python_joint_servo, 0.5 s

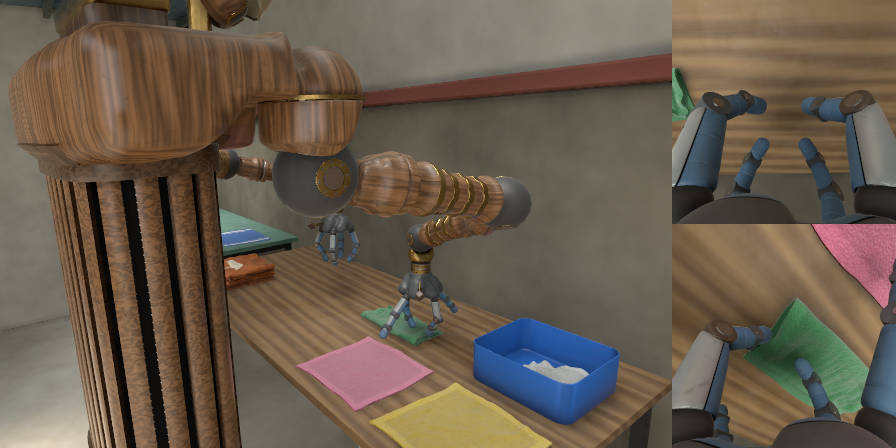R joints 12 79 -111 80 82 -67 -11, 680 55 34, 0 0 -100, 12 99 0, 51, tips 0 -35 179, 146 0 157, 0 35 179, -146 0 157. L joints 60 87 -105 80 89 -75 -32, 729 505 149, 0 0 -100, -61 79 0, 70, tips 0 45 179, 45 0 179, 0 -45 179, -45 0 179. Torso joints 379. Base. Camera -314 -770 649, 62 76 -22, 77 -64 -4
right.servo_j([0.207, 1.386, -1.940, 1.392, 1.436, -1.176, -0.200])
right.gripper.move(0.051)
right.move_thumb(0.000, -0.035, 0.179)
right.move_index(0.146, 0.000, 0.157)
right.move_middle(0.000, 0.035, 0.179)
right.move_ring(-0.146, 0.000, 0.157)
left.servo_j([1.045, 1.511, -1.824, 1.394, 1.558, -1.309, -0.554])
left.gripper.move(0.070)
left.move_thumb(0.000, 0.045, 0.179)
left.move_index(0.045, 0.000, 0.179)
left.move_middle(0.000, -0.045, 0.179)
left.move_ring(-0.045, 0.000, 0.179)
torso.move(0.379)
base.move(0.000, 0.000, 0.000)

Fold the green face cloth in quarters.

right.servo_j([0.218, 1.407, -1.919, 1.420, 1.446, -1.203, -0.193])
right.gripper.move(0.052)
right.move_middle(0.000, 0.036, 0.179)
right.move_ring(-0.145, 0.000, 0.158)
